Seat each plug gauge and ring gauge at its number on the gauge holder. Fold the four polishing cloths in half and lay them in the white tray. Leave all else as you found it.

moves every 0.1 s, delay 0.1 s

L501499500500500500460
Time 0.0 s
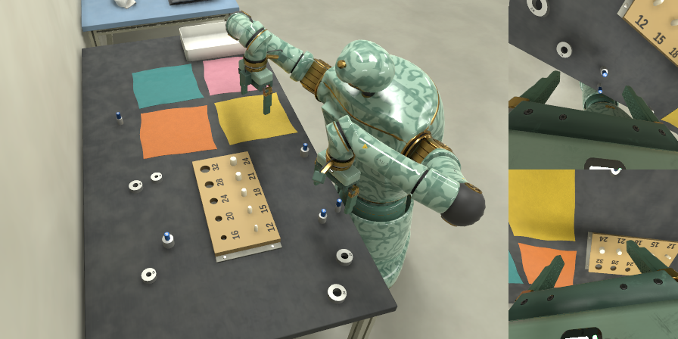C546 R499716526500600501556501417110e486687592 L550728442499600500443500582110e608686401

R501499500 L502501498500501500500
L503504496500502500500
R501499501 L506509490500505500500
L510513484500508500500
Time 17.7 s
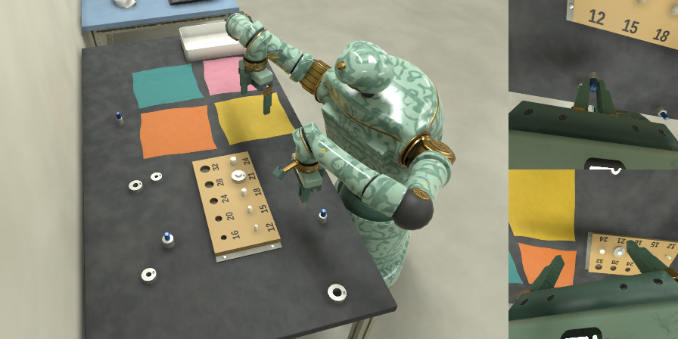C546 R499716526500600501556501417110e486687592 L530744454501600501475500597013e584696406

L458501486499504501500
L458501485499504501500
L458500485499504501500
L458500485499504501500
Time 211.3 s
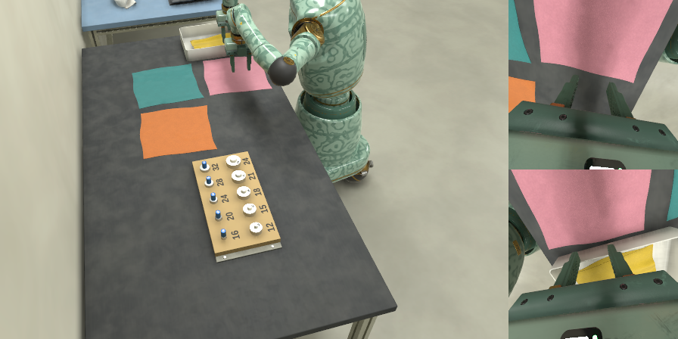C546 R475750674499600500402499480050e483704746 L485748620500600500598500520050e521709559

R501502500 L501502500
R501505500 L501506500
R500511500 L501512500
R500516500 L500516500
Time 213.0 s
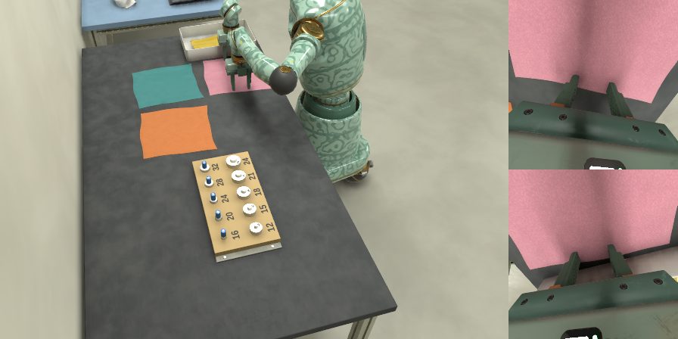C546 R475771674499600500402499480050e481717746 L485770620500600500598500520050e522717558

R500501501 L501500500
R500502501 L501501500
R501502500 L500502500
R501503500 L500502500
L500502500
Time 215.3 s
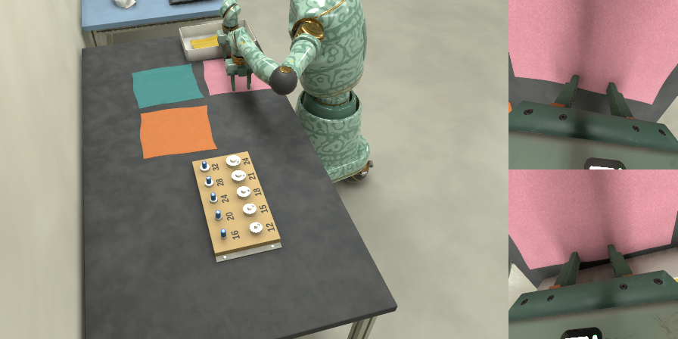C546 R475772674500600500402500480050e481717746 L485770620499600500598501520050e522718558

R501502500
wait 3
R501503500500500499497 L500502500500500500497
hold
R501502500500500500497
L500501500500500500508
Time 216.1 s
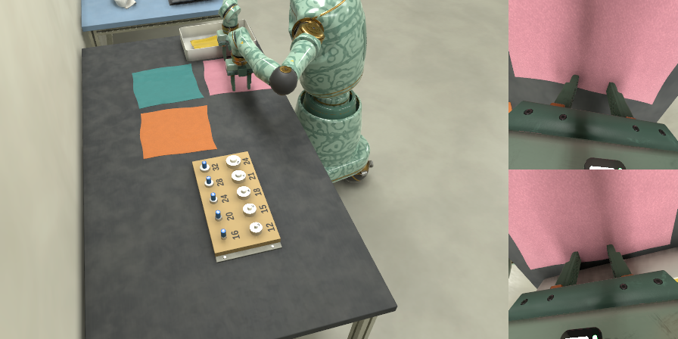C546 R475772674501600500402501480047e481717746 L485770620499600500598501520050e522718558

R501503500500500500497 L500502500500500500497
hold
R500502500500500499497 L500501500500500499497
hold
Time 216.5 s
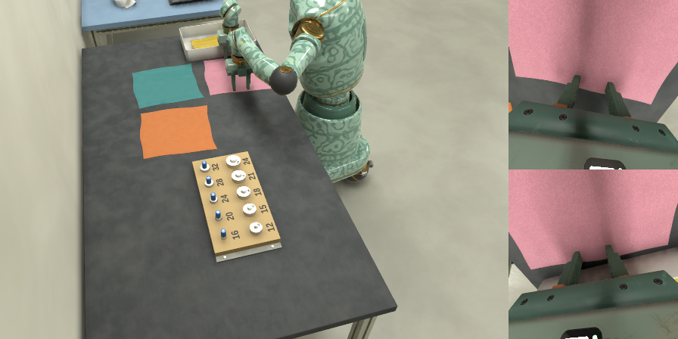C546 R475772674500600500402500480042e481717746 L485770620499600500598501520045e522718558

R500503500500500500497 L500502500500500500497
hold
R501502501500500500497 L501502500500500500497
hold
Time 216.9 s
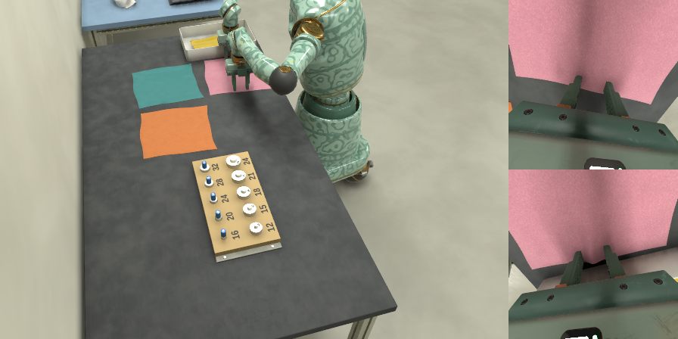C546 R475772674500600500402500480037e481717746 L485770620499600500598501520039e522717558

R500503500500500499497 L501502500500500500497
hold
R500502500501500500497 L501502500500500499497
hold
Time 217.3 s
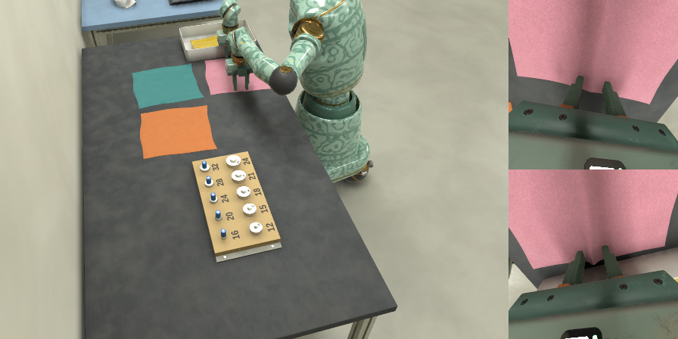C546 R475772674501600499402501480032e481717746 L485770620499600500598501520034e522718558

R501503500500500500497 L500502500500500500497
hold
R501503501500500499497 L501502500500500500497
hold
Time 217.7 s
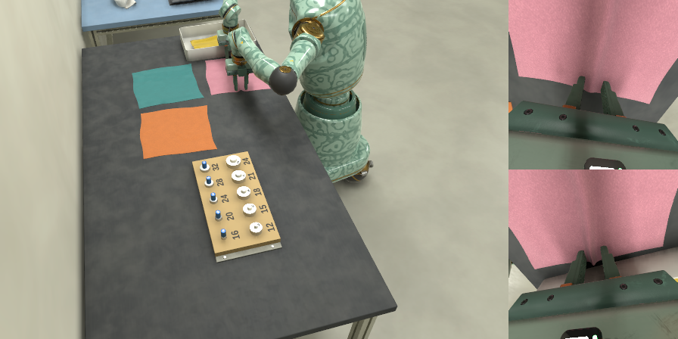C546 R475772674500600500402500480027e481717746 L485770620499600500598501520029e522717558

R501503500500500500497 L501502500500500499497
hold
R501503500500500500497 L501502500500500499497
hold
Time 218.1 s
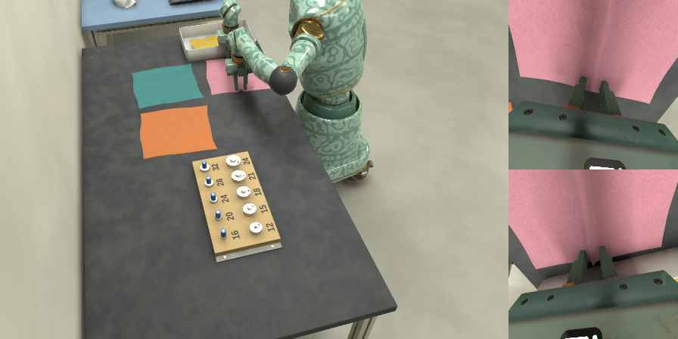C546 R475772674500600500402500480022e481717746 L485770620499600500598501520024e522717558

R500503500500500499497 L501502500500500500497
hold
R500502500501500500497 L501502500500500499497
hold
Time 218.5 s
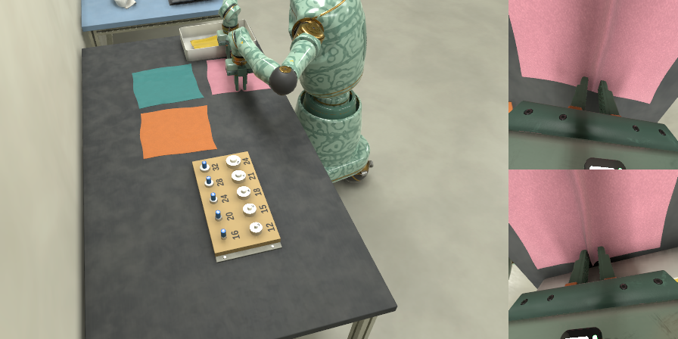C546 R475772674501600500402501480017e481717746 L485770620499600500598501520019e522718558

R501503501500500500497 L502502500500500499497
hold
R501502500500500499497 L501502500500500500497
hold
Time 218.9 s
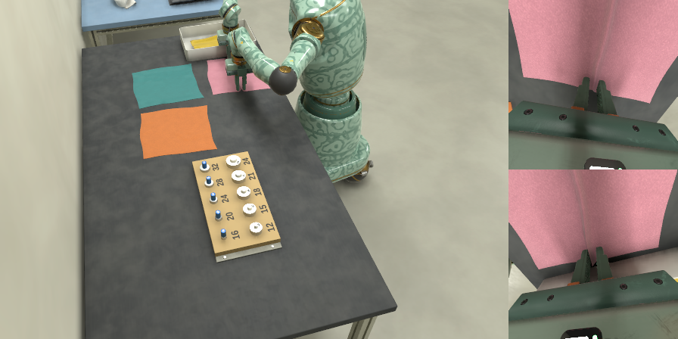C546 R475772674500600500402500480013e481717746 L485770620499600500598501520014e522717558

R501503500500500500497 L501503500500500499497
L502502500
L502502500500501499497
hold
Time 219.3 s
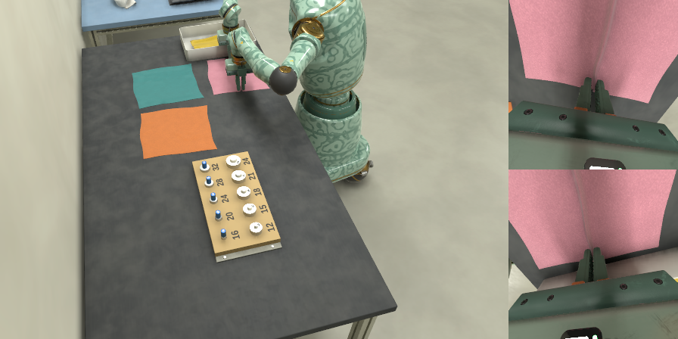C546 R475772674500600500402500480004e481717746 L485770620499600500598501521009e522718558

R500502500
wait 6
R500500500 L501500500
R500496500 L501496500
R500489500500501500495 L501489500
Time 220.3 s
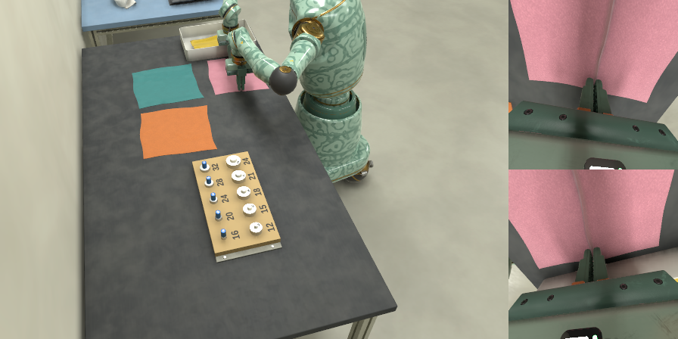C546 R475772674501600500402501480004e481717746 L485770620499600500598501520003e522718558

R501481500 L500481500
R501474500 L500474501
R500469499 L500469501
R500466499 L500466501500499500500
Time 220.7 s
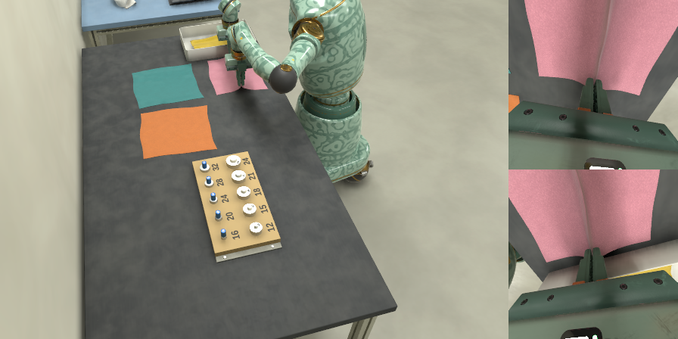C546 R475765674500600500402500481003e482712746 L485763620500600500598500520003e522715558

R501467499 L499467501500500500500
R505473500501505500500 L494474500500506500500
R510479501501511500500 L489480499500511500500
R512484501500514500500 L486484498500513499500
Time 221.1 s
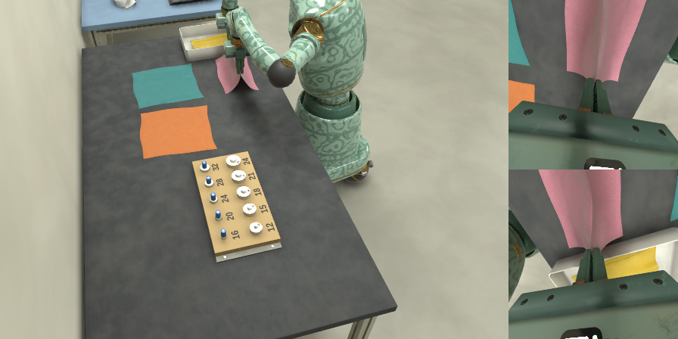C546 R475752674500600500401500484003e483703745 L484750620499600500599501517003e520711559

R512485501500514500500 L486486499499514500500
R512487501500514500500e500499499 L485487500500514500500
R512487501500514500500e500499498 L485487501500514500500
R511487501500514500500e501497500 L484486503500514500500
